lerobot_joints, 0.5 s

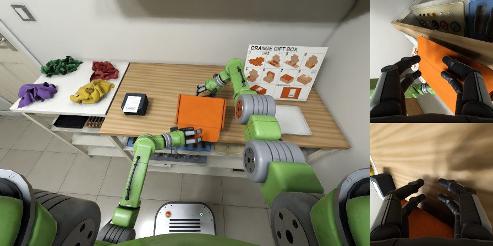R joints 3 57 17 11 66 -100 121, 710 -91 938, 7 57 -82, -10 -81 -57, 27, tips 19 -22 147, 18 21 146, -18 21 147, -18 -21 147. L joints -10 -35 42 97 74 -73 -84, 454 -53 959, 44 -81 -39, 50 58 -64, 43, tips 18 29 147, 18 -30 146, -18 -30 147, -18 29 147. Torso joints 733. Base. Head 0 56. Camera 104 0 1568, 56 0 -83, 0 -100 0
{"right_j1.pos": 3.4, "right_j2.pos": 56.6, "right_j3.pos": 16.6, "right_j4.pos": 10.9, "right_j5.pos": 66.0, "right_j6.pos": -99.9, "right_j7.pos": 120.5, "right_grip.pos": 21, "right_thumb_x.pos": 18.5, "right_thumb_y.pos": -21.7, "right_thumb_z.pos": 146.8, "right_index_x.pos": 18.4, "right_index_y.pos": 21.0, "right_index_z.pos": 146.5, "right_middle_x.pos": -18.4, "right_middle_y.pos": 21.2, "right_middle_z.pos": 146.7, "right_ring_x.pos": -18.4, "right_ring_y.pos": -21.4, "right_ring_z.pos": 146.6, "left_j1.pos": -10.3, "left_j2.pos": -34.8, "left_j3.pos": 41.9, "left_j4.pos": 97.0, "left_j5.pos": 74.3, "left_j6.pos": -73.4, "left_j7.pos": -84.3, "left_grip.pos": 34, "left_thumb_x.pos": 18.1, "left_thumb_y.pos": 29.5, "left_thumb_z.pos": 146.8, "left_index_x.pos": 18.4, "left_index_y.pos": -29.8, "left_index_z.pos": 146.4, "left_middle_x.pos": -18.4, "left_middle_y.pos": -29.9, "left_middle_z.pos": 146.6, "left_ring_x.pos": -18.4, "left_ring_y.pos": 29.5, "left_ring_z.pos": 146.8, "t1.pos": 733.4, "forward.pos": 0.0, "left.pos": 0.0, "turn_left.pos": 0.0, "pan.pos": 0.0, "tilt.pos": 56.0}

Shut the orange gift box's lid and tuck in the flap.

{"right_j1.pos": 3.4, "right_j2.pos": 56.7, "right_j3.pos": 16.4, "right_j4.pos": 10.9, "right_j5.pos": 66.0, "right_j6.pos": -99.8, "right_j7.pos": 120.5, "right_grip.pos": 21, "right_thumb_x.pos": 18.5, "right_thumb_y.pos": -21.7, "right_thumb_z.pos": 146.7, "right_index_x.pos": 18.4, "right_index_y.pos": 21.1, "right_index_z.pos": 146.4, "right_middle_x.pos": -18.4, "right_middle_y.pos": 21.2, "right_middle_z.pos": 146.6, "right_ring_x.pos": -18.4, "right_ring_y.pos": -20.7, "right_ring_z.pos": 146.6, "left_j1.pos": -11.5, "left_j2.pos": -31.2, "left_j3.pos": 26.9, "left_j4.pos": 96.3, "left_j5.pos": 86.4, "left_j6.pos": -52.7, "left_j7.pos": -125.0, "left_grip.pos": 36, "left_thumb_x.pos": 18.0, "left_thumb_y.pos": 31.5, "left_thumb_z.pos": 147.5, "left_index_x.pos": 18.4, "left_index_y.pos": -29.4, "left_index_z.pos": 146.3, "left_middle_x.pos": -18.4, "left_middle_y.pos": -30.0, "left_middle_z.pos": 146.5, "left_ring_x.pos": -18.4, "left_ring_y.pos": 29.6, "left_ring_z.pos": 146.8, "t1.pos": 733.4, "forward.pos": 0.1, "left.pos": 0.0, "turn_left.pos": 0.0, "pan.pos": -0.2, "tilt.pos": 56.0}
